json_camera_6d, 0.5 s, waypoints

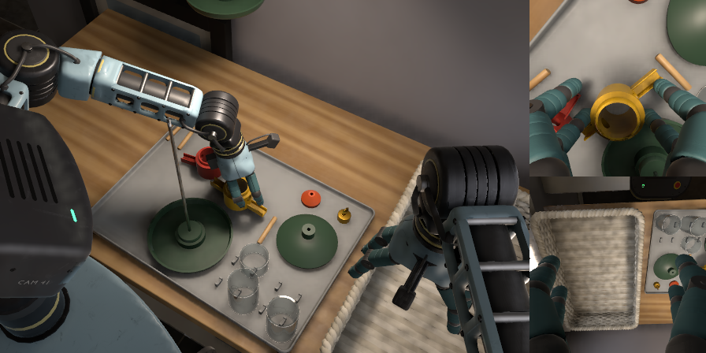R 180 135 673, -2 59 81, -84 -45 31, 112, tips 19 -66 131, 19 66 131, -19 66 131, -19 -66 131. L -38 18 1104, 19 54 82, 23 79 -57, 71, tips 19 43 131, 19 -44 131, -19 -35 132, -19 35 132. Base. Camera 970, 1 -59 -81
{"right": {"position": [0.180, 0.135, 0.673], "rotation": [-0.540, 0.675, -0.502, -0.841, -0.445, 0.306], "gripper": 0.112, "thumb": [0.019, -0.066, 0.131], "index": [0.019, 0.066, 0.131], "middle": [-0.019, 0.066, 0.131], "ring": [-0.019, -0.066, 0.131]}, "left": {"position": [-0.038, 0.018, 1.104], "rotation": [0.955, -0.295, -0.031, 0.225, 0.789, -0.572], "gripper": 0.071, "thumb": [0.019, 0.043, 0.131], "index": [0.019, -0.044, 0.131], "middle": [-0.019, -0.035, 0.132], "ring": [-0.019, 0.035, 0.132]}, "base": [0.000, 0.000, 0.000]}

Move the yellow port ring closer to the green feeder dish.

{"right": {"position": [0.181, 0.135, 0.673], "rotation": [-0.540, 0.675, -0.502, -0.841, -0.445, 0.306], "gripper": 0.112, "thumb": [0.019, -0.066, 0.131], "index": [0.019, 0.066, 0.131], "middle": [-0.019, 0.066, 0.131], "ring": [-0.019, -0.066, 0.131]}, "left": {"position": [-0.038, 0.021, 1.109], "rotation": [0.948, -0.317, -0.013, 0.254, 0.784, -0.566], "gripper": 0.070, "thumb": [0.019, 0.043, 0.131], "index": [0.019, -0.043, 0.131], "middle": [-0.019, -0.019, 0.130], "ring": [-0.019, 0.019, 0.130]}, "base": [0.000, 0.000, 0.000]}
